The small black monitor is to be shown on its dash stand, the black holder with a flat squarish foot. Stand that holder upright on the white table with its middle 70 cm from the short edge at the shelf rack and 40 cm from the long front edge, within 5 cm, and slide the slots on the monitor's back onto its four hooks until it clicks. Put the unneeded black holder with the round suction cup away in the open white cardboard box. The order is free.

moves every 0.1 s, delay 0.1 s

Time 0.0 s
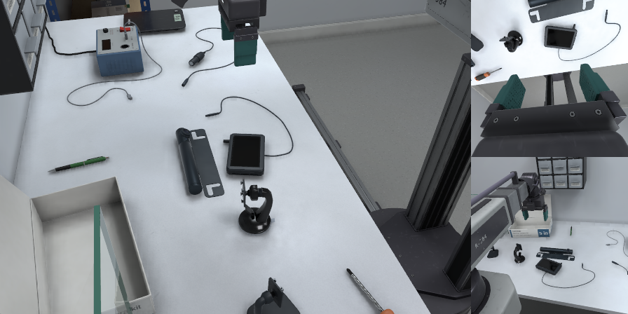C541 R503600438500600500477500597094e528552444

hold
R500502500
R500506500e500506500
R500511500e500511500
R500517500e500517500
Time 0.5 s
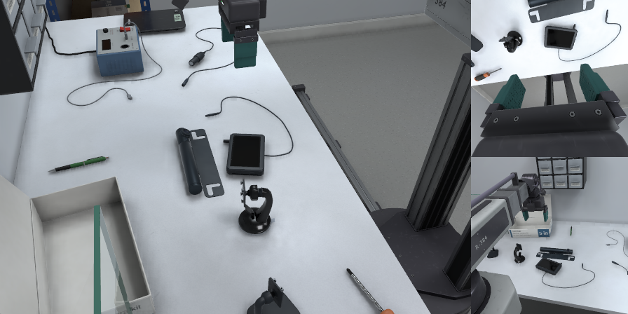C541 R503603438500600500477500597094e528554444

R500523500e500521500
R500528500e500523500
R500530500e500523500
R500530500e500523500
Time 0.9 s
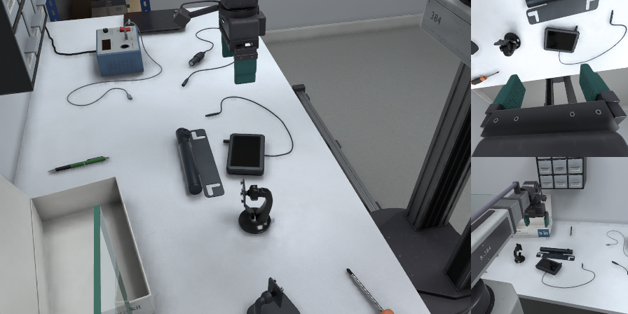C541 R503612438500600500477500597094e528563444

R500529500e500523500
R500529500e500523500
R500530500e500523500
R500529500e500523500
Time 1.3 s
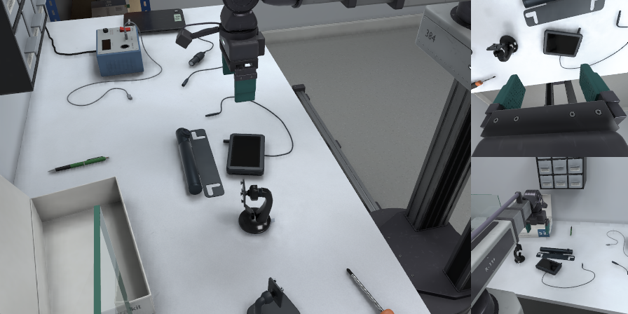C541 R503622438500600500477500597094e528573444

R500529500e500523500
R500530500e500523500
R500529500e500523500
R500529500e500523500
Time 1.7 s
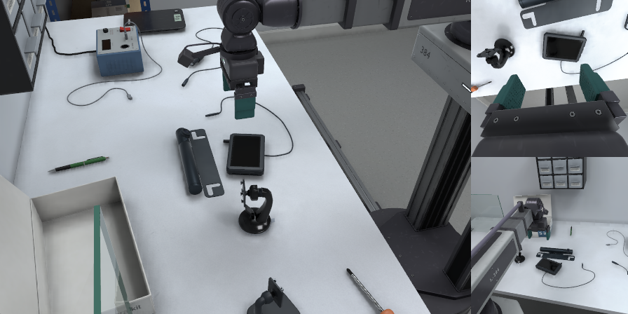C541 R503632438500600500477500597094e528583444

R500529500e500523500
R500529500e500523500
R500530500e500523500
R500528500e500523500
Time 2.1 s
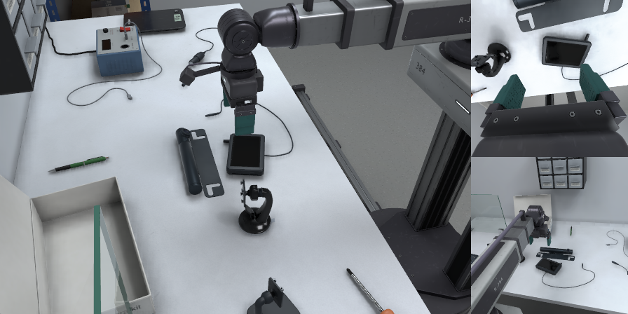C541 R503642438500600500477500597094e528593444

R500524500e500523500
R500518500e500518500
R500509500e500509500
hold
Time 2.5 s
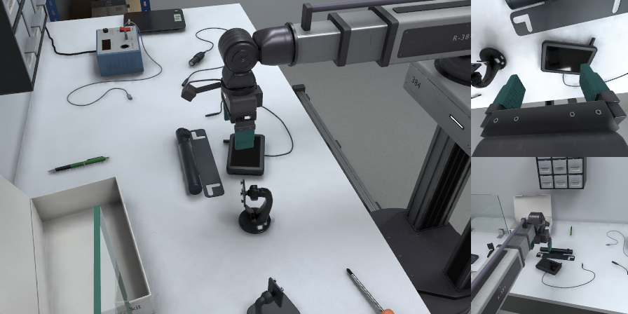C541 R503650438500600500477500597094e528601444

hold
R490499488499502504486
R480499475498504509500
R472499461498505510500
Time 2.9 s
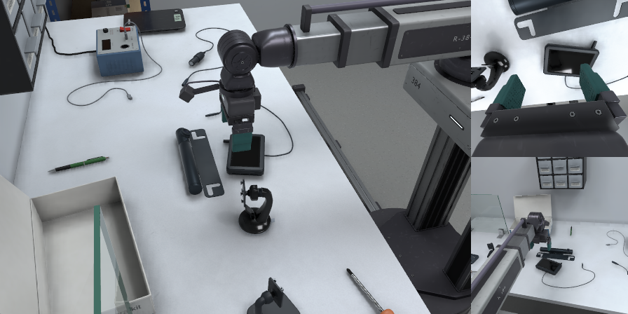C541 R499649433494600498479500598092e526601440

R470498452498505510500
R475498443498505511500
R487497441498505511500
R509495446498505512500
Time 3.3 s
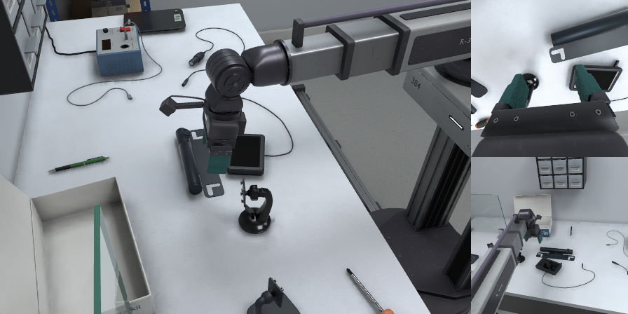C541 R490649411480598497487500599080e523601422

R528494456498505512500
R535495472499503510500
R531497487499502506500
R519498496
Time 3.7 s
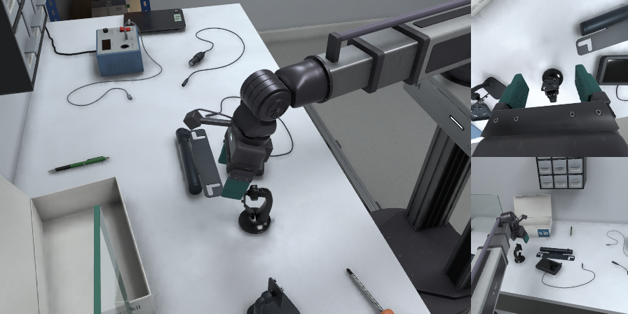C541 R502647398466594497492500600080e540601412

R507499499
hold
hold
hold
R500502500
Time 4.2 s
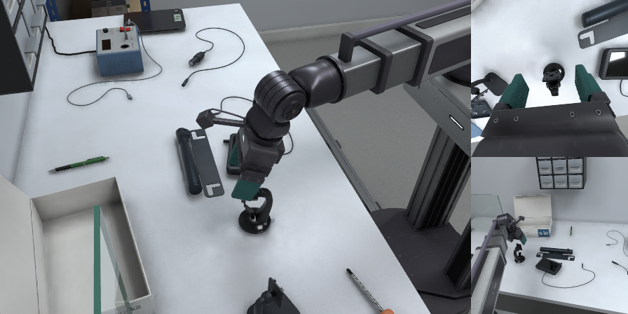C541 R503646398466594497492501600080e541601413

R500509500e501509500
R500517500e500517500
R500525500e499522500
R500527500e499523500
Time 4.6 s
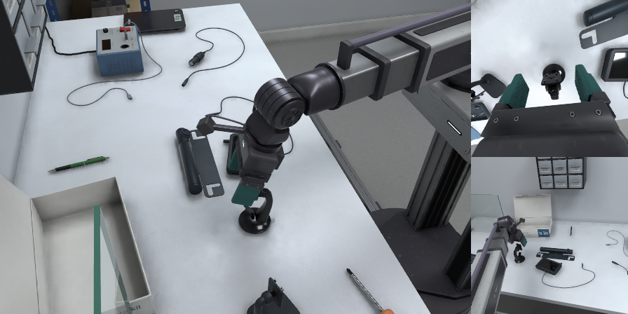C541 R503652398466594497492501600080e541607413

R500527500500500501500e499523500
R500523500e501523500
R500515500e502516500
hold
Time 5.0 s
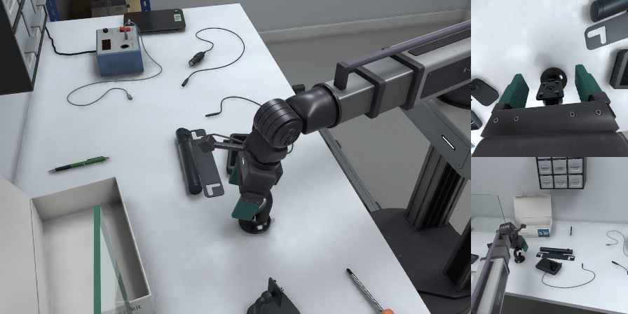C541 R503661398466594497492501600080e542616413

hold
hold
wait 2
R499500501500500500460
R499500501500500500460
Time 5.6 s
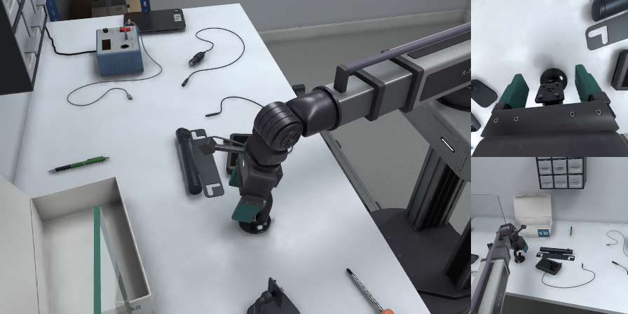C541 R503661398466594497492500600080e542616413

R500500500500500500460
R500500500
hold
R500500500500500500460
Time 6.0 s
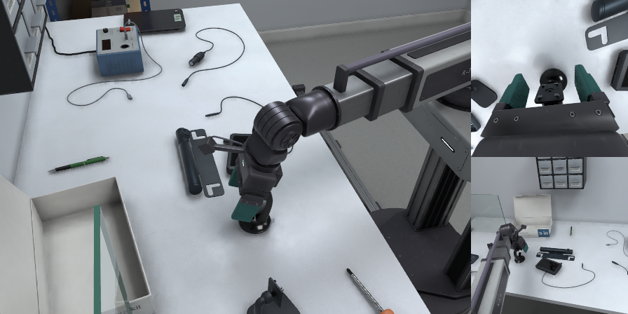C541 R503661398466594497492500600070e542616413

R500500500500500500460
R500500500500500500460
R500500500500500500460
R500500500500500500461
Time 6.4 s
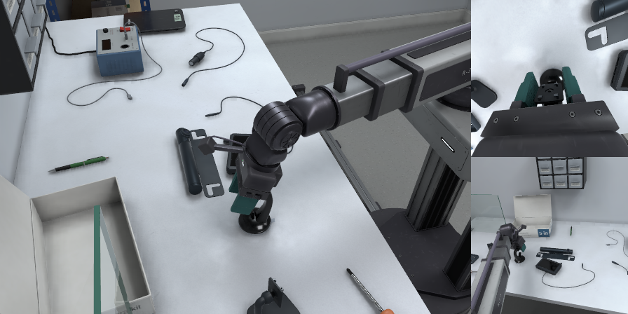C541 R503661398466594497492500600036e542616413

hold
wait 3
R500498500
R500492500e500492500
R500484500e500484500
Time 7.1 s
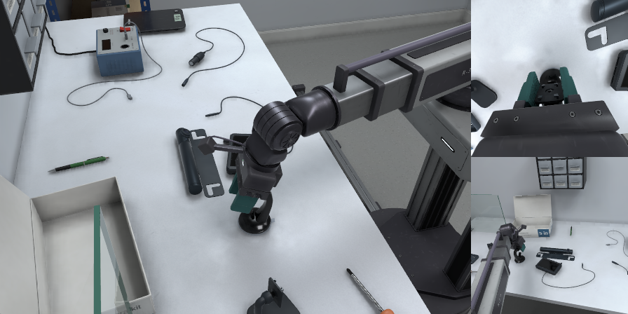C541 R503661398466594497492500600036e542614413

R500477500e501479500
R500471500e502477500
R500470500e503477500
R500470500e502477500
